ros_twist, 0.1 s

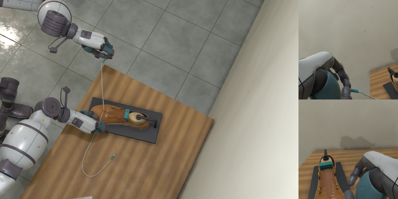R 712 -94 92, 39 40 -83, 82 -56 11, 3, tips 24 41 133, 27 75 135, 9 55 92. L 698 135 257, 47 -6 -88, -88 -6 -47, 0, tips 24 -51 131, 29 -66 136, 9 -56 79. Base. Camera 935 -516 1613, -2 35 -94, 98 19 5

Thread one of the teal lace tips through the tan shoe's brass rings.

right_twist: {linear: {x: 0.000, y: 0.000, z: 0.000}, angular: {x: 0.00, y: 0.00, z: 0.00}}
right_gripper: {position: 0.003}
right_thumb: {thumb_x: 0.000, thumb_y: 0.000, thumb_z: 0.000}
right_index: {index_x: 0.000, index_y: 0.000, index_z: 0.000}
right_middle: {middle_x: 0.000, middle_y: 0.000, middle_z: 0.000}
left_twist: {linear: {x: -0.021, y: 0.122, z: 0.182}, angular: {x: 0.09, y: -0.02, z: 0.06}}
left_gripper: {position: 0.000}
left_thumb: {thumb_x: -0.010, thumb_y: 0.015, thumb_z: 0.007}
left_index: {index_x: -0.005, index_y: -0.014, index_z: 0.010}
left_middle: {middle_x: 0.000, middle_y: 0.001, middle_z: 0.016}
cmd_vel: {linear: {x: 0.000, y: 0.000}, angular: {z: 0.00}}
